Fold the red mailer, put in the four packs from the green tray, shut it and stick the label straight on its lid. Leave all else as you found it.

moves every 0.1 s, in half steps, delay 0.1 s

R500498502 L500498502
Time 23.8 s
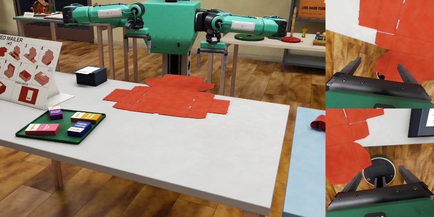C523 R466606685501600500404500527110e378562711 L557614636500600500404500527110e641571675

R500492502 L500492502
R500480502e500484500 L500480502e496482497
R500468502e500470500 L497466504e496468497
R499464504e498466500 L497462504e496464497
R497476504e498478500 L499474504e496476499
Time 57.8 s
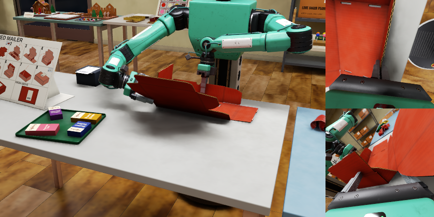C523 R493624586595528489477540411110e446609685 L546635611491599485543517589003e636567585

R524486540498510491500e479518551 L497498495523500488500
R526484544498510489500e478514555 L496498497514500493500
R530484545500512490500
R530486541502514490500 L500498498500498500500
R527490526502524492500
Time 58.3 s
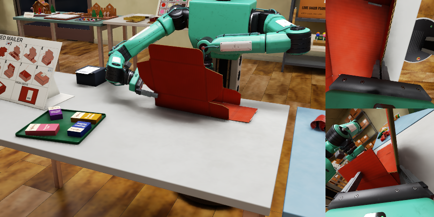C523 R499620596596519478471542414110e440614702 L545635611499600501545499589003e635568585

R525494509501534494500
R523500499500538500500
R524506495497536505500
R522510492491532512500
R520514494491528523500e482476519
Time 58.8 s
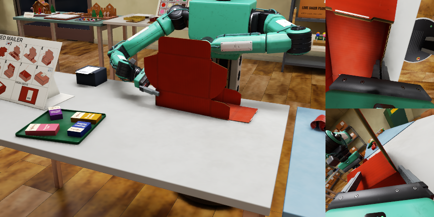C523 R503620596584520449446539426110e436616714 L546635611499600501545499589003e635569585

R508510500503522537500e465432503
R497506505517518548500e456396485
R486502507524518552500
R481502510526518552500
R483500515531522549500
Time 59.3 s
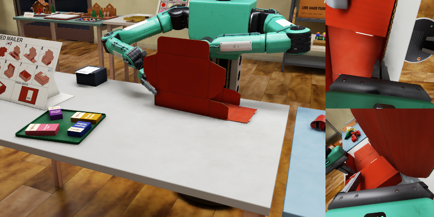C523 R502622596559556442422521441110e428594711 L545635611498600501546500589003e635568585

R488500518536526542500
R492500519541530537500
R494502519543532531500
R496504522541534529500
R497506524538538524500
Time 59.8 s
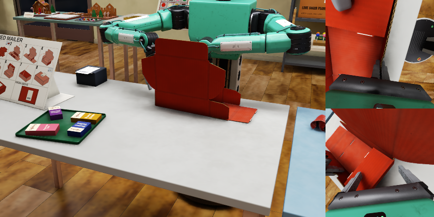C523 R499623600526585455406512467110e428582701 L545635610498600500545500589003e635568585

R501506527530544512500
R504508529520552500500e512488474
R506510530512556492500
R506512528508558491496
R505512524507554495500
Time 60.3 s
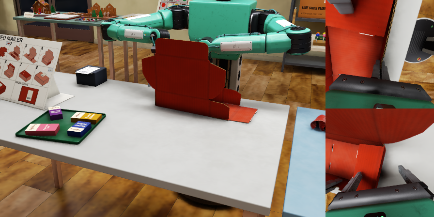C523 R499625608505595468402512519106e432578691 L545635610498600500545500589003e635569585

R505512515504548501473
R509512498500534510500
R505514485498520522476
R502520480493510523500
R496528481488504518482 L504500503502500498500
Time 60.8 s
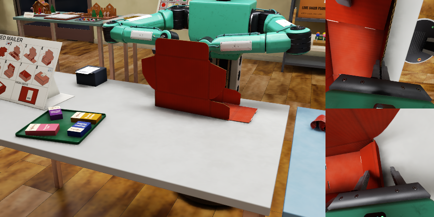C523 R501627607488594468410504544063e435579685 L545635610498600500544501590003e635568585

R493534486487502512500
R490536488488500508490
R492532488493500505500e502512500
R491526492495500503464
R493520494
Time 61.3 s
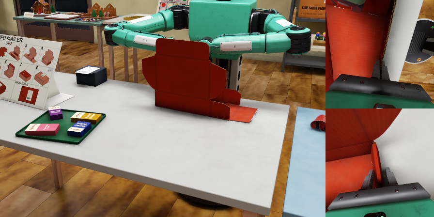C523 R500633603481589458410502544022e437581683 L545635610498600500544501590003e634568585

R486518499
R486516499
hold
hold
hold
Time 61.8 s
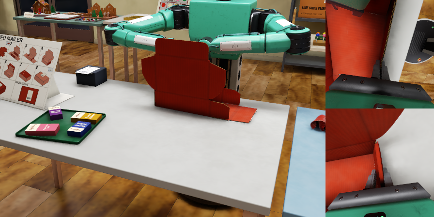C523 R500633603482589458410503544021e437582683 L545635610498600500544501590003e634568585

R487510501
R489502502
R489496504
R491490506
hold
hold
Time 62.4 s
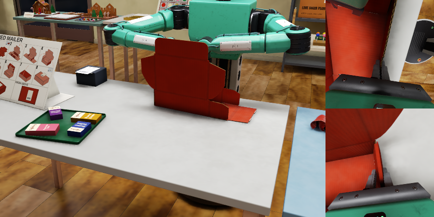C523 R500632604481589458411503545020e437581683 L544634610496600501545501589003e635569585

hold
R494502499501498504521 L508502500
R494506499501498504533
R498512500
R502514500
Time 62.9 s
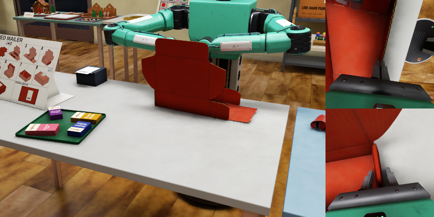C523 R499633603480589458411501545053e437582683 L545635610498600500544501590003e635568585

R502516500502500500500
R502514502502500500488
R499508504
R495500503500500500484
R493494503
